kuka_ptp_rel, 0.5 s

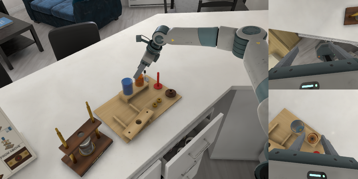R joints 91 70 -98 81 -87 56 -4, 707 -567 133, 45 12 -88, 26 -97 0, 67. L joints 109 46 -96 103 105 -94 57, 590 259 276, 0 0 -100, 0 -100 0, 128. Torso joints 800. Base. Camera 230 130 829, 43 -58 -70, -84 -54 -7

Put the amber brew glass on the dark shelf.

R: PTP_REL {A1 -3.91, A2 -0.67, A3 -0.29, A4 -0.97, A5 -0.36, A6 -4.09, A7 -0.41}
L: PTP_REL {A1 0.01, A2 0.04, A3 0.00, A4 0.05, A5 0.00, A6 0.01, A7 0.01}
